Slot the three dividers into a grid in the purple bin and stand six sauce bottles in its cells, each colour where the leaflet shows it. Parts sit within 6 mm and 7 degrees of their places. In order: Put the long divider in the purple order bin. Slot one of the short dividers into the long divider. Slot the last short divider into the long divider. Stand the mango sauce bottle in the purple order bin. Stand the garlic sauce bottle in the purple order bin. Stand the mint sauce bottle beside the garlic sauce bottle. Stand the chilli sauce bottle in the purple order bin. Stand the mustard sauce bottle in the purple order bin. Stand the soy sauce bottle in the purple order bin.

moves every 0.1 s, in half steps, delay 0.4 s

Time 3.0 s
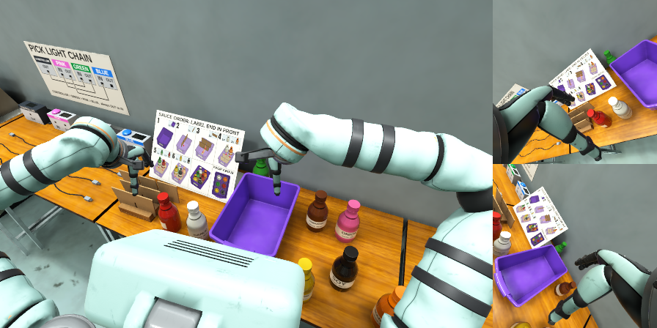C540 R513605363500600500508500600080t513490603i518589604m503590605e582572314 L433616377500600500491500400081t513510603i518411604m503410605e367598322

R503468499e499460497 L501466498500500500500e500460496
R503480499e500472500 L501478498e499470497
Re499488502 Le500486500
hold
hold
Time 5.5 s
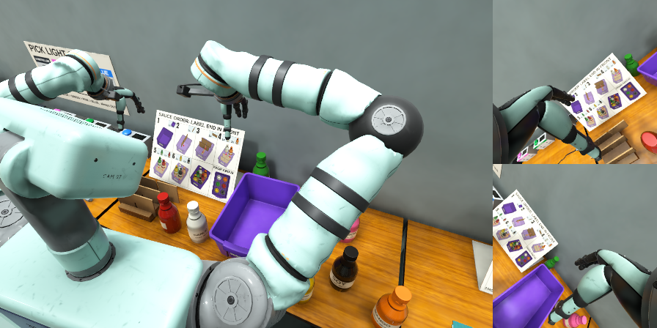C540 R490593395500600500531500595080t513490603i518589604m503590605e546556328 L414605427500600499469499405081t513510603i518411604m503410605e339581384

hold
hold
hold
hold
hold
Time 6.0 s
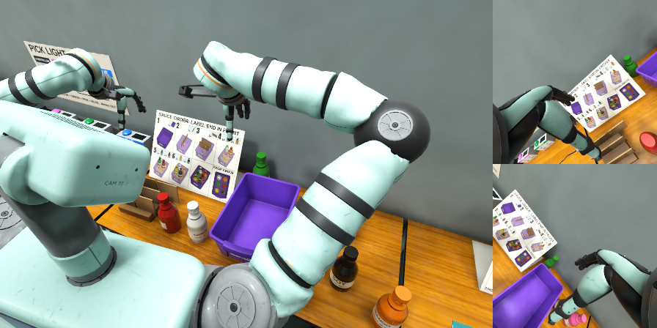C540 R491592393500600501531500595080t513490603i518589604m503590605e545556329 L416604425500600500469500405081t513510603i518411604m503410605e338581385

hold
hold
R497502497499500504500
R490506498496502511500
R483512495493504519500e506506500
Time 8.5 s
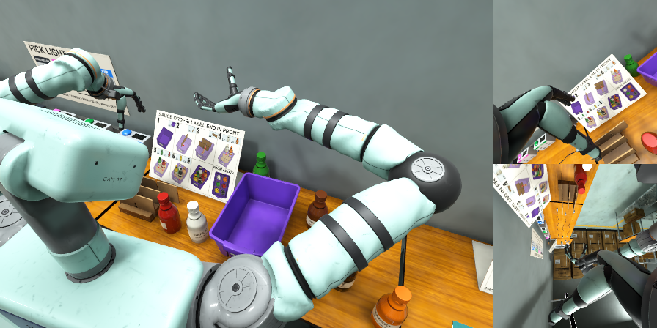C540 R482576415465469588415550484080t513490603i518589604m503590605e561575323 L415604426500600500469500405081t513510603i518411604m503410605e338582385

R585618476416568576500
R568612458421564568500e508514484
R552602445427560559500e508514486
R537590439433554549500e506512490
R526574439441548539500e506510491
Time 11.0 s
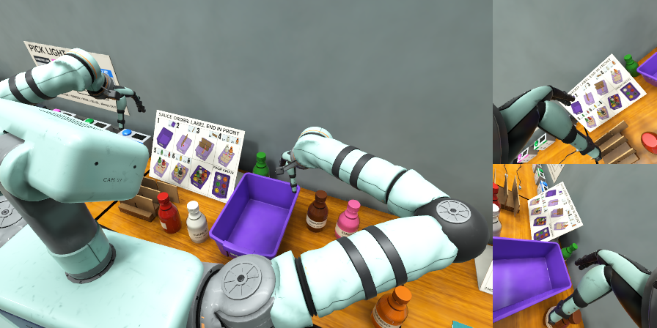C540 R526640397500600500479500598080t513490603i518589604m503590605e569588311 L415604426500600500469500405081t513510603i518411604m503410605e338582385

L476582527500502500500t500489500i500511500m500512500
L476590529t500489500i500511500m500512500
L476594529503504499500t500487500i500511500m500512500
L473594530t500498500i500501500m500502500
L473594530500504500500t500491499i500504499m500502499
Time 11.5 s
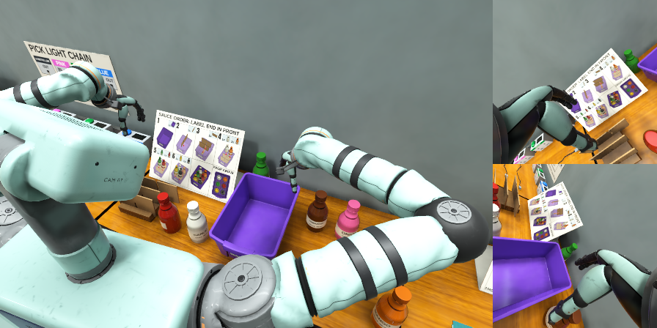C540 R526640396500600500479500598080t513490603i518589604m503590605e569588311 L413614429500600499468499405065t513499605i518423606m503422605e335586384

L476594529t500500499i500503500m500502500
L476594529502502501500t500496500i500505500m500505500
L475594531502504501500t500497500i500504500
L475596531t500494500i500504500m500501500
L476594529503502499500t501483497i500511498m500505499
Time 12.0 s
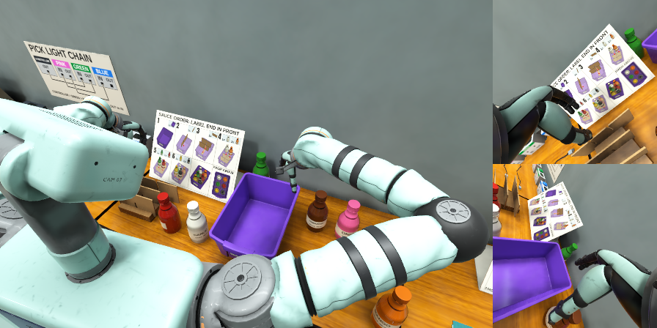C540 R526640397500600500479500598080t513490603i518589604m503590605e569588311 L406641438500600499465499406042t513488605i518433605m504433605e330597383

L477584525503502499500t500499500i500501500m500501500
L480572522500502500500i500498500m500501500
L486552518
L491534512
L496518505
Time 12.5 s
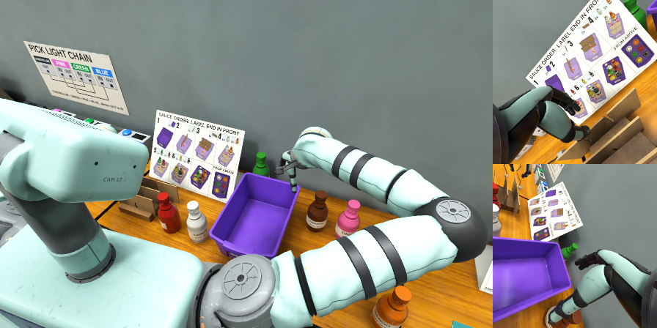C540 R526640397500600500479500598080t513490603i518589604m503590605e569588311 L399668447500600500463499407027t513479604i518442605m504438605e330609384

L497506501503500499500t500501500
L498500499
hold
hold
hold
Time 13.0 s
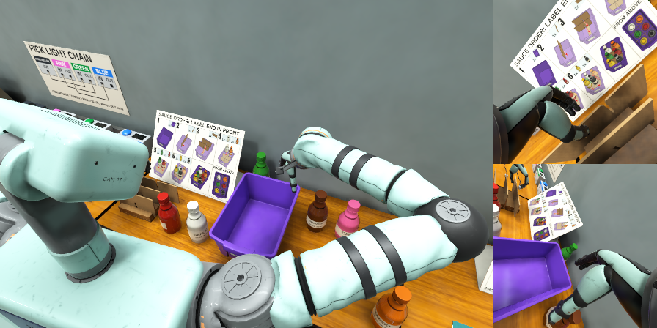C540 R525640397500600500479500598080t513490603i518589604m503590605e569588311 L395682451500600499462499408029t513481604i518440605m504439605e331616385

hold
L499494497
hold
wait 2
L503506499500502500500t500496500i500504500m500504500
L506516502
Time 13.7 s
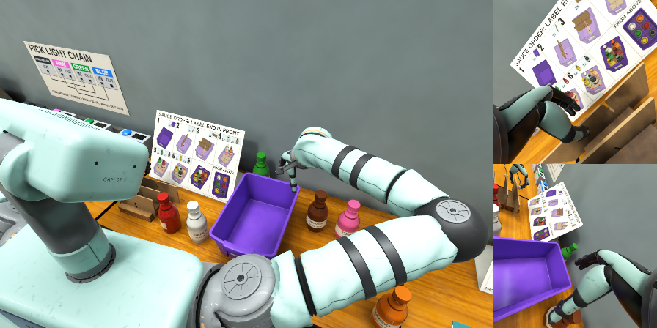C540 R526640397500600500479500598080t513490603i518589604m503590605e569588311 L395683452500600500462500408030t513482604i518440605m504439605e331617385

L506530502i500504500m500504500
L504538500t500497500i500504500m500505500
L501532498t500497500i500504500
L501522498t500497500i500504500m500505500
L499510497t500497500i500504500m500505500
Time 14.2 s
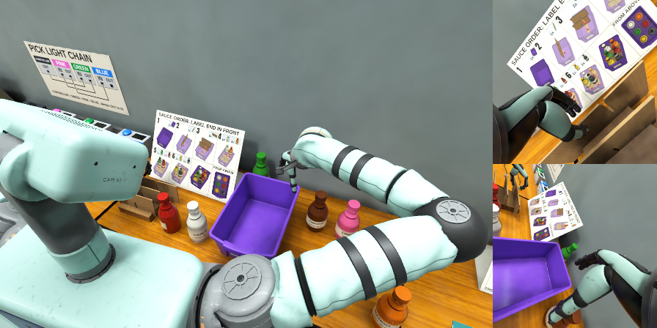C540 R526640397500600500479500598080t513490603i518589604m503590605e569588311 L396685452500600500461500408024t513479604i518443605m504442605e332618385

Lt500497500i500504500m500505500
Lt500497500i500505500m500505500
Lt500496500i500505500m500505500
Lt500496500i500505500m500505500
Lt500496500i500505500m500505500
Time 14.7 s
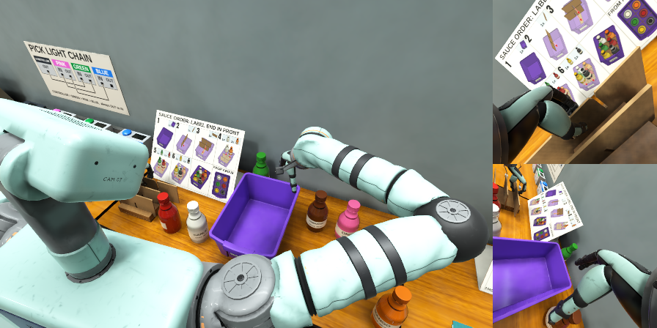C540 R526640397500600500479500598080t513490603i518589604m503590605e569588311 L396692452500600500461500408014t513475604i518448605m504449605e333623386

Lt500496500i500505500m500504500
Lt500499500m500501500
Lt500496499i500502499m500501499
Lt500492497i499504497m500503498
Lt501489496i499506497
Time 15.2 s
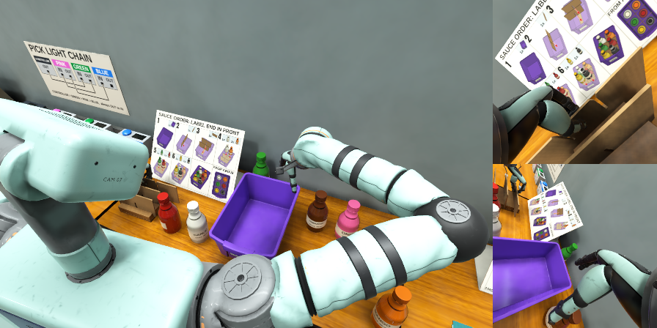C540 R526640397500600500479500598080t513490603i518589604m503590605e569588311 L396692452500600500461500408003t513470604i518455606m504456606e333623386

Lm500504498
Rt500502501i500498501m500497500 L501494498i500507498m500505498
R497498501500498500500t500508501i500492501m500492500 L501486498i500507497
R494498509500492500500t500511501i500489501m500488500 L499474497
R491498518500484500500t500512500i500488500m500488500 L499458497499502502500
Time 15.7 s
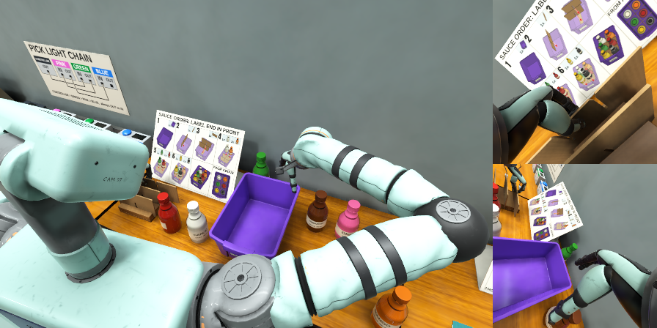C540 R526640397500600500479500598080t513490603i518589604m503590605e569588311 L396692452500600500461500408000t513469604i517456605m503456605e333623386

R486498525500476500500t500512500i500489500m500488500 L503442497499504502500e497462503
R482500529500470500500t500507500i500496500m500497500 L511428494500512500500
R483500532500468500500t500503500i500499500m500499500 L522416489500522500500
R484500530502466501500t500504500i500498500m500499500 L535412482500528500500
R483500528502464501500t500514499i500491500m500494500 L548412476500530500500
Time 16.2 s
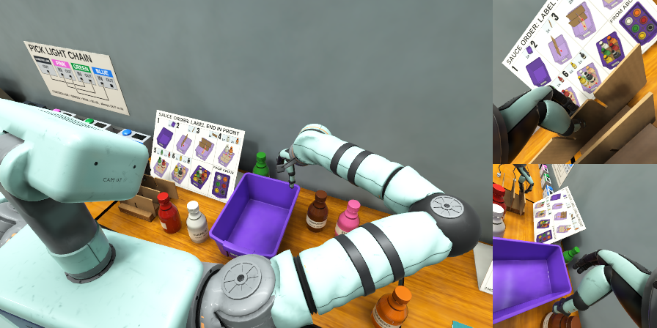C540 R524640400500600500470500595062t513502604i518576605m503577605e569588314 L396686452499600500460500409000t513469604i518457605m503457605e332620386

R483500528502464501500t500501500i500498500m500498500 L559414472500532500500
R484500528500466500500m500498500 L566420470498534499500
R484500530500466500500 L571424468498536499500
R484500530502466501500 L572430466500536500500
R484500530503466499500 L577446464500536500500
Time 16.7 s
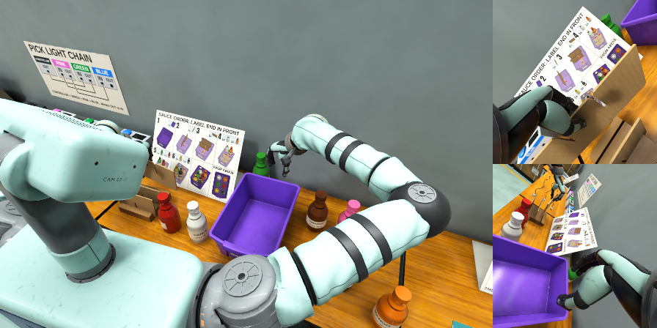C540 R519641409500600500441500581044t513513604i518568606m503571605e567593324 L405664448499600501440500420000t513469604i518457605m503457605e332609386

R484500530501466498500 L585462460500536500500
R484500528500470500500 L589478460500536500500
R484500524500476500500 L589490460500536500500
R489500517501482498500 L588498457501536498500
R491498512503488499500 L588502457499536497500
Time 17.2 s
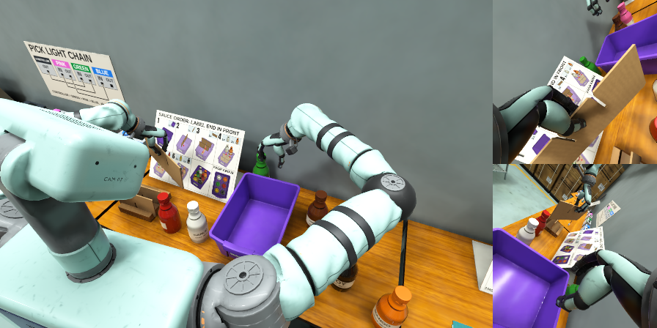C540 R514642418500600500417500556049t513508604i518571605m504570605e561599337 L425646440499600501417500444000t513469604i518457605m503457605e339604392

R494496504502494501500 L588504457500534500500
R497496501500498500500 L590508456500534500500
L590510456501536498500
L592512457501536498500
L592514457501534498500
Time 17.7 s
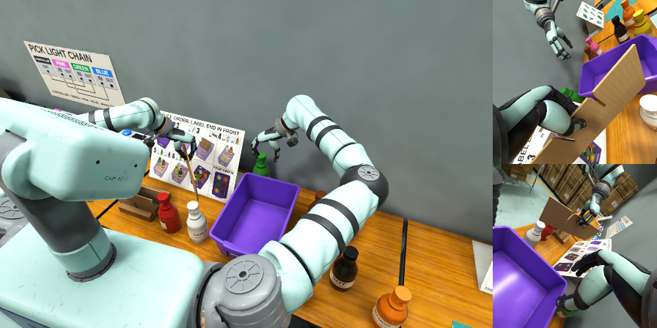C540 R511642424500600500408500540049t513508604i518571605m504570605e554602347 L450646429499600501403499476000t513469604i518457605m503457605e356607402

L590514458501534498500
L590514456501532498500
L590514456501530498500
L582512462503528499500
L572512466503522499500
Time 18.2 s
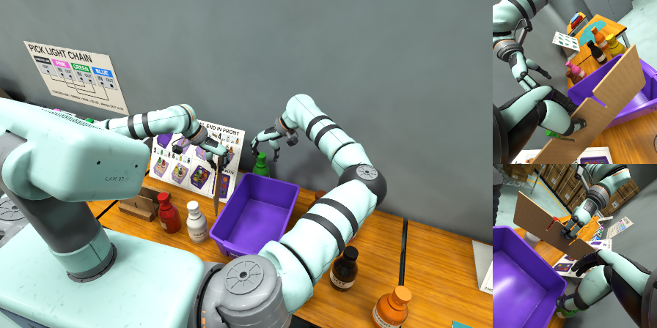C540 R511642424500600500408500540049t513508604i518571605m504570605e553603348 L476650418500600501400499510000t513469604i518457605m503457605e379613408

L551508475501516498500
L533502483501510498500
L517500490501504498500
L507500494501502498500
L501498498
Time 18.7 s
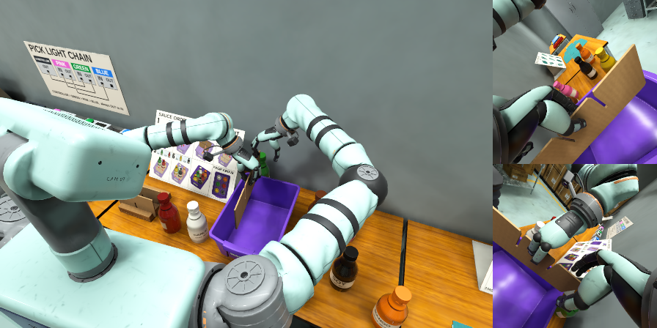C540 R511642424500600500408500540049t513508604i518571605m504570605e554603348 L499654407500600501407499536000t513469604i518457605m503457605e405617406

hold
Lt500490497i499506498m501505497
hold
hold
hold
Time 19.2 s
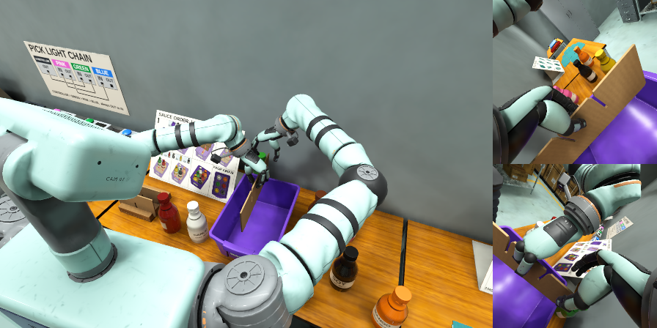C540 R511642424500600500408500540049t513508604i518571605m504570605e554603348 L503655406500600501408500539000t513469604i518457605m503457605e411618404

L494496498
hold
L494498498
hold
hold
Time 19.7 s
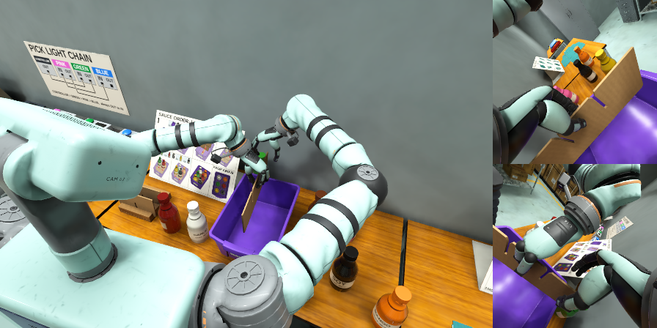C540 R511642424500600500408500540049t513508604i518571605m504570605e554603348 L503655406500600501408500539000t513469604i518456605m504457605e411618404

hold
R496508499t500506500i500495500m500494500 L498508499500502500500
R495524496500498500500t500511500i500489500m500489500 L499522497
R498544495t500512500i500488500m500488500e501518498 L500540496496508499500
R498562495t500511500i500488500m500488500e501530498 L501556496495512496500
R500574496t500510500i500488500m500489500e499542502 L501564496497510497500
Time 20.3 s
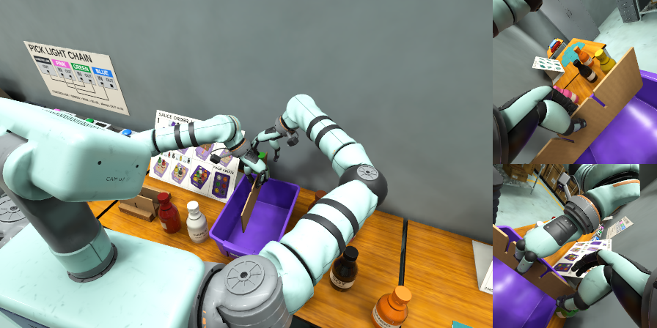C540 R511642424500600500408500540049t513508604i518571605m504570605e554603348 L503655406501600501408500539000t513469604i518456605m504457605e411618404

R499582497503498499500t500509500i500494500m500494500e497548503 L501566496499506497500
R497582497t500504500i500495500m500496500 L499566497500504500500
R497578497500500500500m500499500 L496564499
R497580497t500504499i500495499m500497499 L496564499
R496574499t500502500i500499500m500499500 L496558499
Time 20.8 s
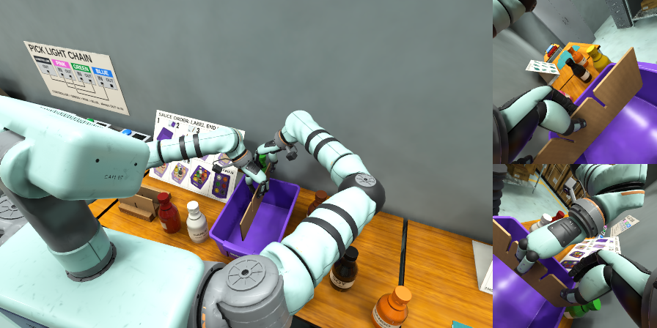C540 R511657424500600500408500539020t513522605i518555606m504555606e554609347 L504668405502600498411503546000t513469604i518456605m504457605e413627401

R496562499 L497546497m500504498
R496546499 L496532499
R497538497i500501500 L496522499
R497532497 L497516497
R496524499
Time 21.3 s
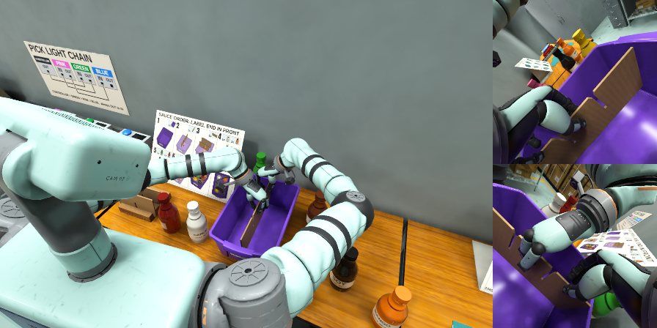C540 R511680424500600500408500538008t513529604i518549605m504550605e552623348 L504687405502600498412503547000t513469604i518456605m504457605e415637397

R498518499
R499510497 L498496499
hold
hold
hold
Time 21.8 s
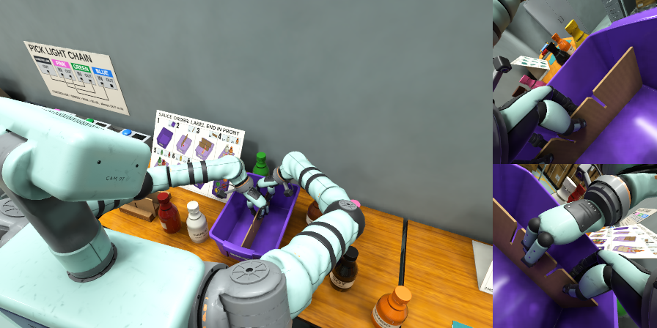C540 R511691424500600500408500538009t513528605i518550606m504550606e549630348 L504694405502600498412503547000t513469604i518456605m503457605e416640395

Lt500495498i500503498m500502499
R496496499 L496494499t499500500i500501500m500501500
Lt500501500i500499500m500499500
Lt500502500i500498500m500498500
Lt500502500i500498500m500497500
L497494497t500503500i500497500m500497500
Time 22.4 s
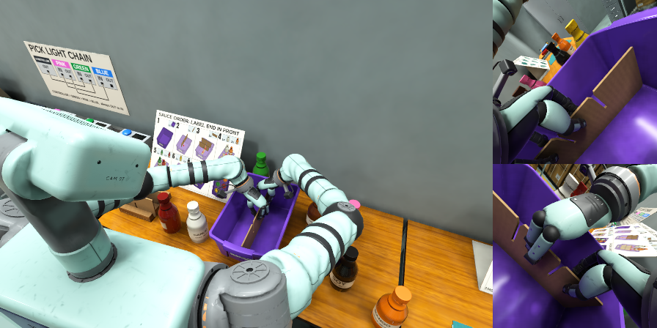C540 R511693423500600500408500538009t513528605i518550606m504550606e549631348 L504693405502600498412503547000t513469604i518456605m503457605e416640395

L497482497t500508500i500490500m500489500
L496468499500498500500t500512500i500486500m500487500e494482510
L488446502500492500500t500509500m500487500e480470522
L476428506500486500500t500504500e462464530
L447432515500478500500t500501500e430468537
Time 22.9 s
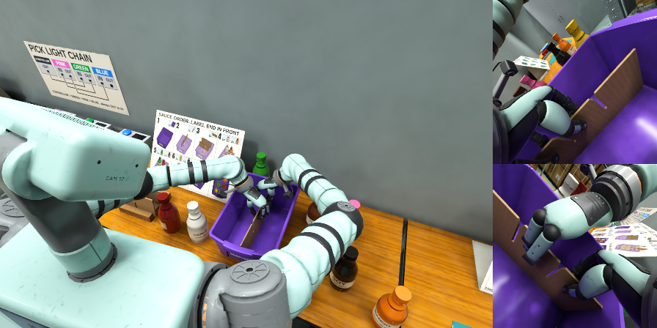C540 R511693423500600500408500538009t513528605i518550606m504550606e549631348 L504693405502600498412503547006t513472604i518454606m503454605e416640395

Re498494506 L417450525498470499500
L400470529498464499500
L398484530500462500500
L400496529499464502500
L405502529497464501500
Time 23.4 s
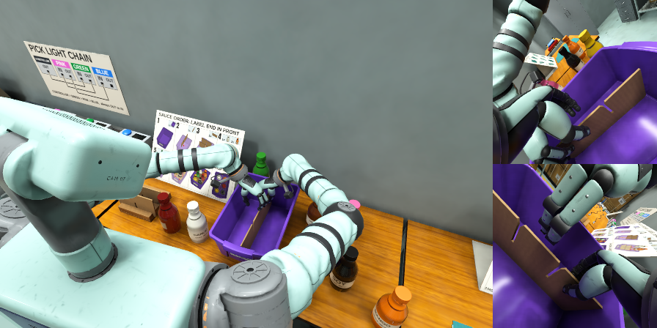C540 R511693423500600500408500538009t513528605i518550606m504550606e549631348 L499679407502600500407502537030t513482604i518440606m503439605e406632402

L406504530499462502500
L409504528499462502500
L412506527499462502500
L412506527499464502500
L412506527499464502500
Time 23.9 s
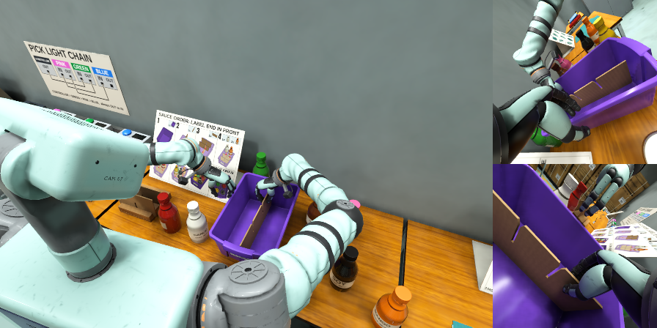C540 R511693424500600500408500538009t513528605i518550606m504550606e549630348 L472675416503600500400503503031t513482604i518440606m503439605e376629405

L414506526499462502500
L414504526499462502500
L414504526500464500500
L414504526500464500500
L412504527499462502500
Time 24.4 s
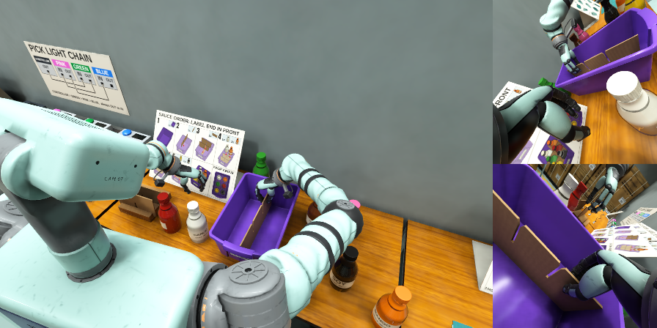C540 R511693424500600500408500538009t513528605i518550606m504550606e549630349 L447677424502600500406502467031t513482604i518440606m503439605e353626399

L409506528499462502500
L408506530501462503500
L406504531501464503500
L402506530499464502500
L407506528499466502500
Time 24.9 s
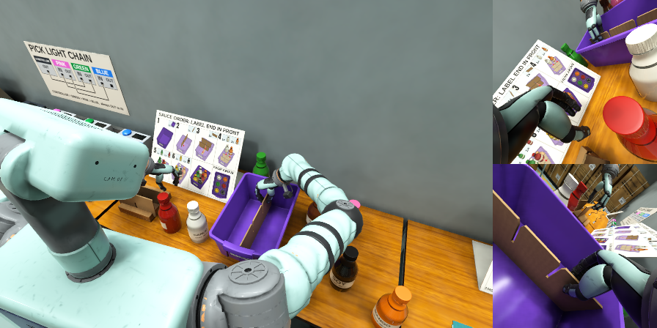C540 R511693424500600500408500538009t513528605i518550606m504550606e549630349 L423679432501600500423501436031t513482604i518440606m503439605e337622389

L417504525500472500500
L436502520502480501500
L458500513501486503500
L476498506499490502500
L488496502
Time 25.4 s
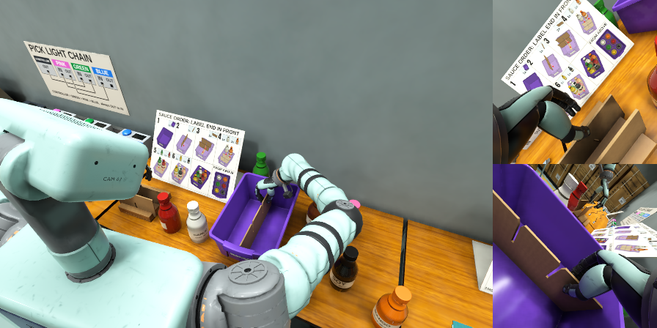C540 R511693424500600500408500538009t513528605i518550606m504550606e549630349 L396682441500600500450500413031t513482604i518440606m503439605e326616380

hold
L499498497
hold
hold
hold
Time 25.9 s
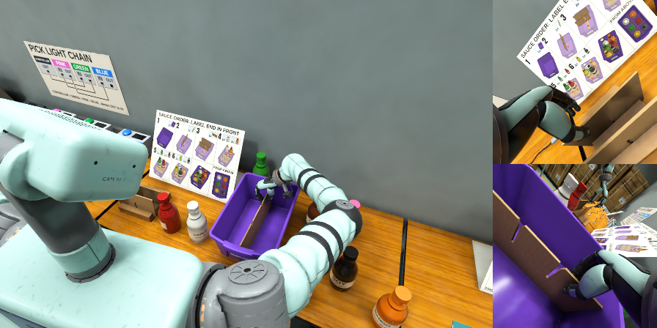C540 R511693424500600500408500538009t513528605i518550606m504550606e549630349 L385683445500600500461500408031t513482604i518440606m503439605e324613376

hold
L503496497
L506496496
L506496496
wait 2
L501506498t500498500i500502500m500501500
L501516496t500494500i500506500m500505500
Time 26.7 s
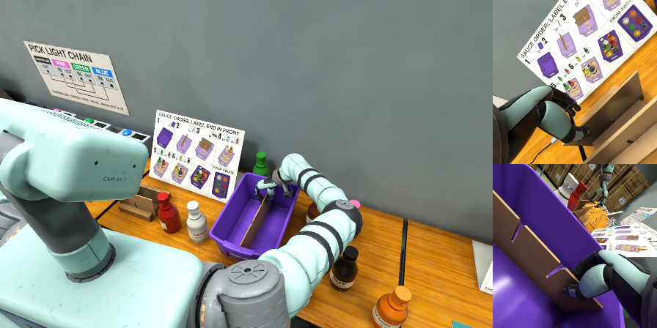C540 R511693424500600500408500538009t513528605i518550606m504550606e549630349 L385683445500600500461500408031t513482604i518440606m503439605e324614376

L503528497
L503536497t500495500i500506500m500505500
L501532496t500496500i500506500m500505500
L501522498t500496500i500506500m500505500
L499510497t500496500i500506500m500505500
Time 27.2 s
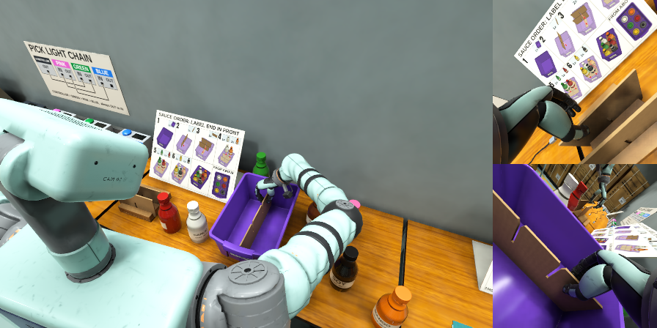C540 R511693424500600500408500538009t513528605i518550606m504550606e549630349 L386686445500600500461500408025t513479605i518443606m503442605e324615377

Lt500496500i500506500m500506500
Lt500496500i500506500m500506500
Lt500495500i500506500m500506500
Lt500495500m500506500
Lt500498500m500503500
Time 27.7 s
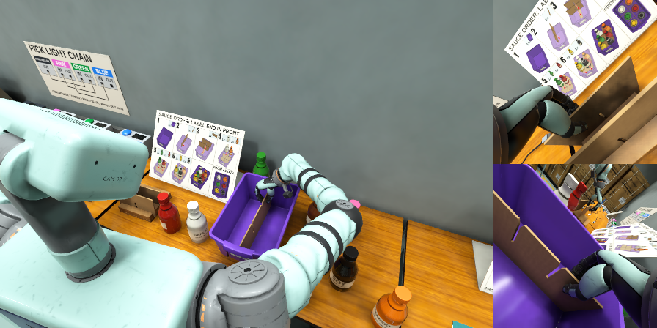C540 R511693424500600500408500538009t513528605i518550606m504550606e549630349 L386693445500600500461500408011t513473605i518451606m503449605e325620377

Lt500496498i499505498m501501499
Lt501491496i499506497m501501498
Lt501487495i499507497m501502498
hold
Lt501488496i500505498
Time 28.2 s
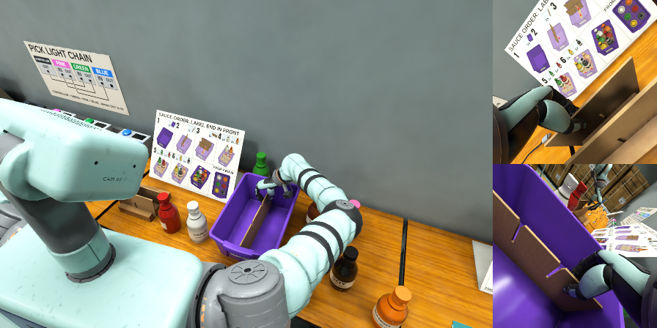C540 R511693424500600500408500538009t513528605i518550606m504550606e549630349 L386692445500600500461500408002t513470605i518457606m503456606e325620377

hold
L501494496
L501484496
L501472496
L501456496
L504444495
L522432489
L540424481
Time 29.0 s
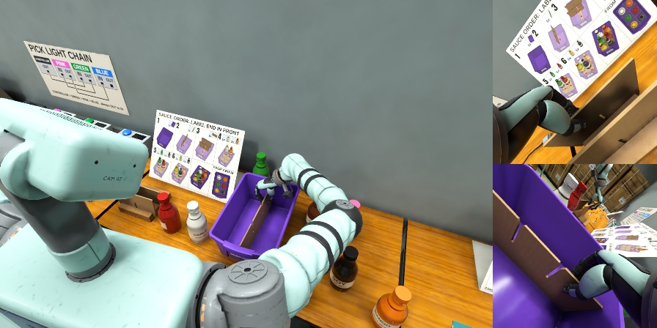C540 R511693424500600500408500538009t513528605i518550606m504550606e549630349 L386691445500600500461500408000t513470604i518459605m504457604e325619377

L559430472
L577442464
L586452461
L591460461501500498500
L592466457
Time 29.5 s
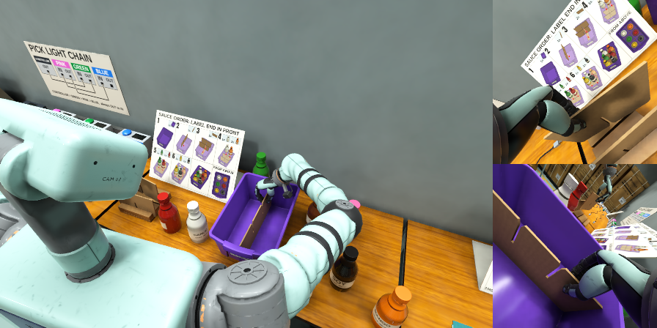C540 R511693424500600500408500538009t513528605i518550606m504550606e549630349 L392674442500600500461500408000t512470604i518459605m504456605e324612377

L592472457e558510553
L592474457e570510556
L595474456
L595476456t503488496i499504498m500503498
L593476455
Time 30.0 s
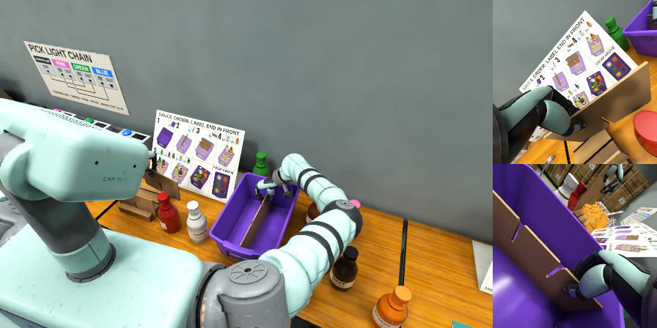C540 R511693424500600500408500538009t513528605i518550606m504550606e549630349 L416663431500600501461501408000t512470604i518459605m504456605e333614387

L593474455
L592474457
L592476457
L593476455
L593476455501500498500
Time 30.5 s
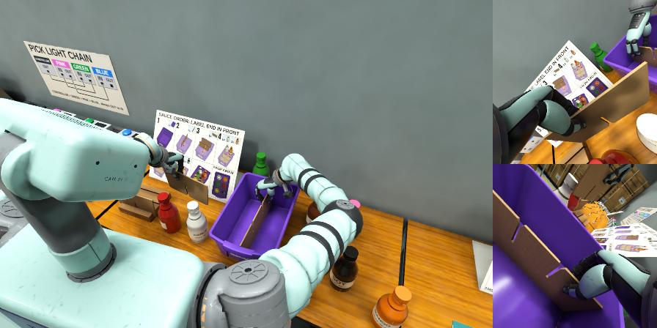C540 R511693424500600500408500538009t513528605i518550606m504550606e549630349 L442657420500600501461501408000t512470604i518459605m504456604e355616402

L592478457
L592482457
L590488456e603494485
L583498460e592504480
L569508467e573510479
